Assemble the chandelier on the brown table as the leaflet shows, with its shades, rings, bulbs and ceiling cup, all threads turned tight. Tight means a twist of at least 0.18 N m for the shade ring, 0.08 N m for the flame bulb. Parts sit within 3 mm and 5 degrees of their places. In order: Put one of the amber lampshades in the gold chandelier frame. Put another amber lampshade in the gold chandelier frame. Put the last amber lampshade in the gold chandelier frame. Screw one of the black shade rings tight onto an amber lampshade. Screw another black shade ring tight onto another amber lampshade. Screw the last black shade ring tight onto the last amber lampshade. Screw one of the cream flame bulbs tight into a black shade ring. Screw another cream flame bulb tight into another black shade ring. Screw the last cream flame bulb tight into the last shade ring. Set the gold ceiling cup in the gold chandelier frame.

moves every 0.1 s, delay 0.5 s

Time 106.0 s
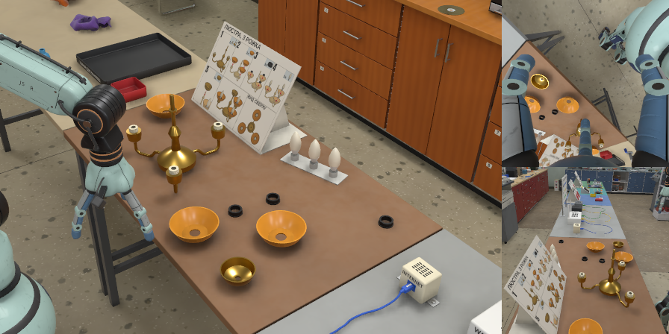C535 R431705496500600499416500554142t500418647i571541647m429541647e350619518

hold
B503501500
B512503499
B525507498
B537510497
B547513497
B554515497
B559516496
B561516495
B560516496
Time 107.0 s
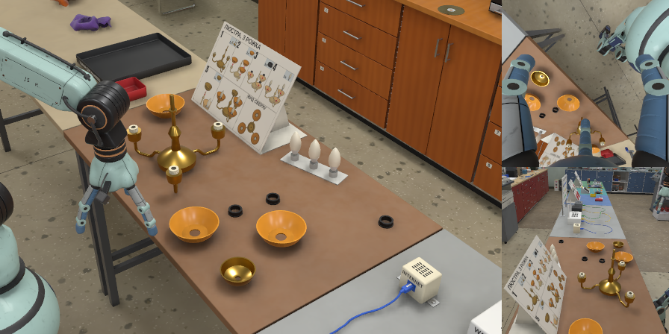C535 R434705505500600500416500554142t500418647i571541647m429541647e353619527

B556515496
B551514496
B543512497
B533509498
B521506499
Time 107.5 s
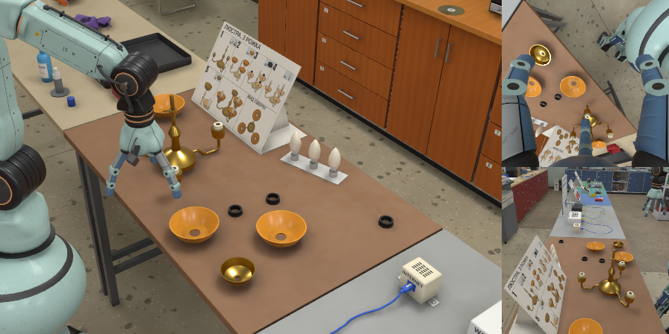C535 R444705536500600499417500555142t500418647i571541647m429541647e363619558

B509502499
hold
hold
hold
hold
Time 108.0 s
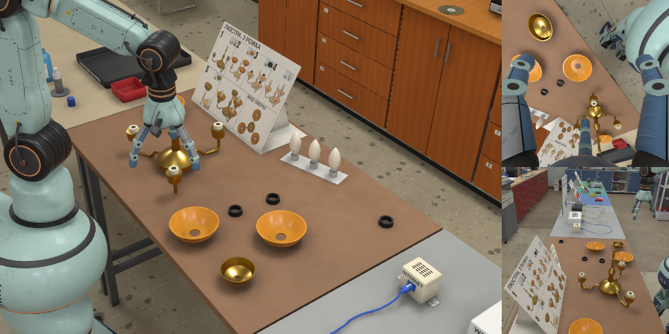C535 R451705556500600499417500556142t500418647i571541647m429541647e371619579

hold
hold
hold
R505504501
R512510503
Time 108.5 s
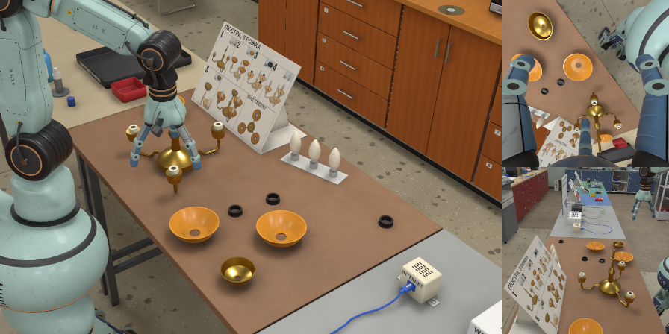C535 R451705555500600500417500556142t500418647i571541647m429541647e371619580

R521517504
R527522505
R533527507501501500500
R537530508
R539532508
R539533508
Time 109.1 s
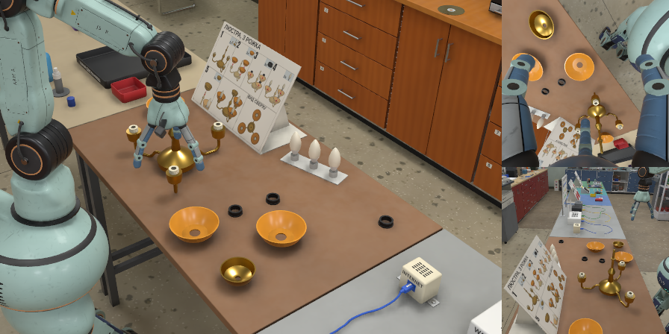C535 R456710557500600499417500556142t500418647i571541647m429541647e377618578

R539532508
R540532508
R540532507
R540533508500501499500
R539533508
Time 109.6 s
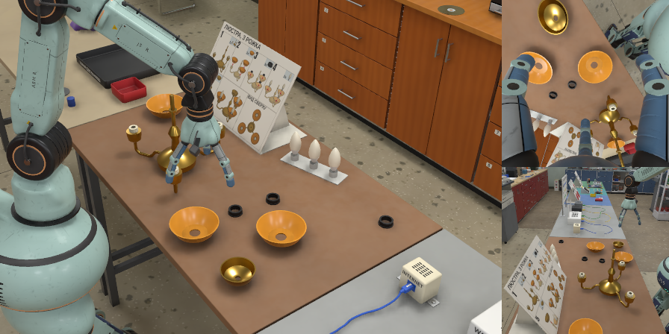C535 R474724560499600500418499557142t500418647i571541647m429541647e401622574

R538533508
R538534507
R537533507
R532531506
R525527505500501498500
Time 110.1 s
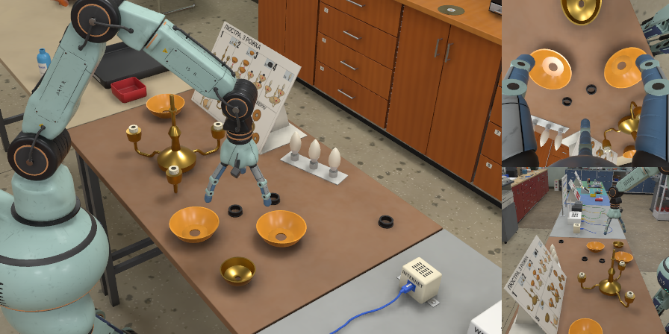C535 R498744566499600500418499558142t500418647i571541647m429541647e425634573

R516521503
R508514501
R503507500
R501502500
hold
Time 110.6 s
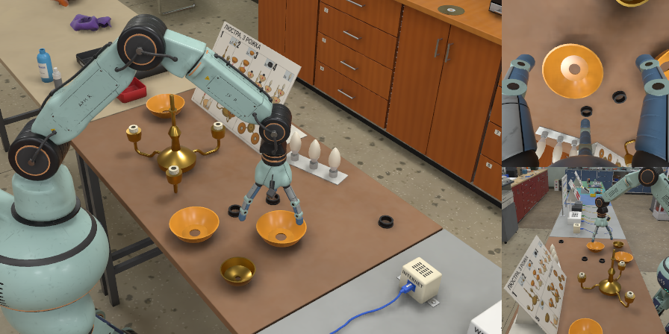C535 R514760569499600500418499558142t500418647i571541647m429541647e443650573

hold
R501504504t500503501i497498501m503498501
R502510506t500510503i487493504m513493504
R502516505t500504501i495497502m505497502
R501520502t500510502i487492503m513492503
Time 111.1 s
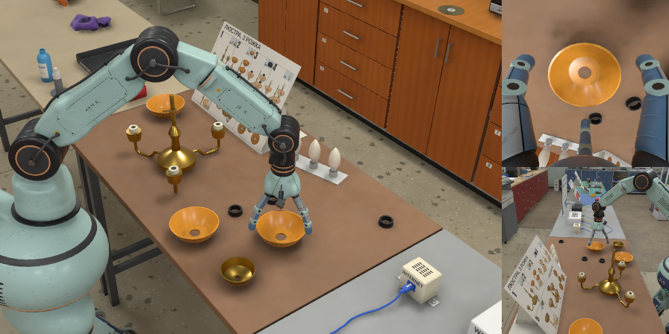C535 R518765570500600500419500558142t500418647i571541647m429541647e446653573

R500518501t500499499i501500499m499500499
R499512500t500495498i507504497m493504497
R499508500t500492497i508505496m492506496
Ri506504498m494504498
Rt500499499i502502499m498501499
hold
